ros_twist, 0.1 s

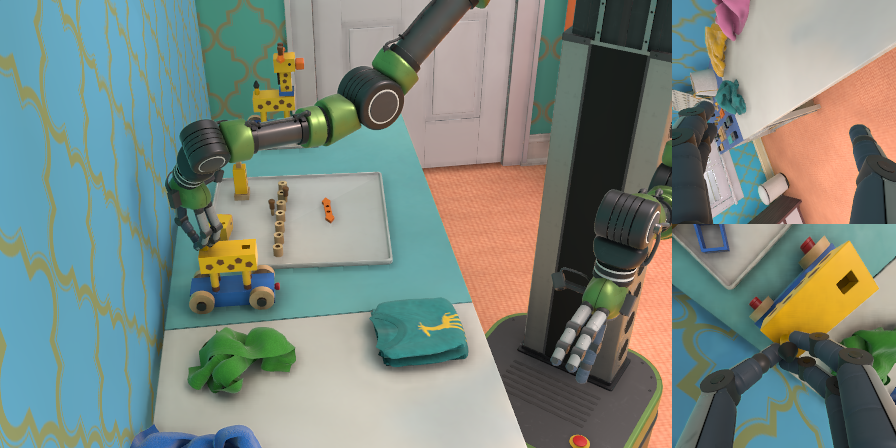R 664 -519 150, -2 6 -100, -3 100 6, 0, tips 0 -8 145, 12 13 146, -12 1 144. L 599 222 178, 75 0 -66, -66 0 -75, 126, tips 0 75 145, 12 -74 147, -12 -74 147. Base. Camera 1478 479 1029, -65 -52 -56, -61 79 -4

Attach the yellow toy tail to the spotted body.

right_twist: {linear: {x: 0.001, y: -0.001, z: 0.010}, angular: {x: 0.00, y: 0.00, z: 0.00}}
right_gripper: {position: 0.000}
right_thumb: {thumb_x: 0.000, thumb_y: -0.040, thumb_z: 0.010}
right_index: {index_x: 0.000, index_y: 0.070, index_z: 0.030}
right_middle: {middle_x: 0.000, middle_y: 0.016, middle_z: 0.011}
left_twist: {linear: {x: 0.000, y: 0.000, z: 0.000}, angular: {x: 0.00, y: 0.00, z: 0.00}}
left_gripper: {position: 0.126}
left_thumb: {thumb_x: 0.000, thumb_y: 0.000, thumb_z: 0.000}
left_index: {index_x: 0.000, index_y: 0.000, index_z: 0.000}
left_middle: {middle_x: 0.000, middle_y: 0.000, middle_z: 0.000}
cmd_vel: {linear: {x: 0.000, y: 0.000}, angular: {z: 0.00}}
